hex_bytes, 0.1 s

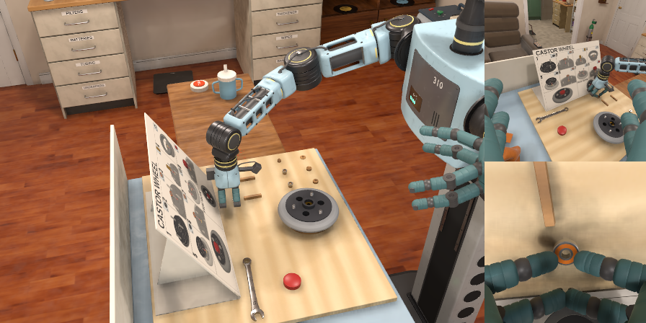R -76 920 993, 0 100 0, 10 0 -99, 11, tips 19 -13 109, 19 14 109, -19 6 108, -19 -6 108. L 267 497 606, -88 28 38, 37 -11 92, 112, tips 19 66 131, 19 -66 131, -19 -66 131, -19 66 131. Base. Camera 942, -3 62 79, 100 4 0

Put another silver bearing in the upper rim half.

8068017E7800800800FFF800800800800800800800800800800800800800800800800800800000800800800800800800800800800800800800800800800
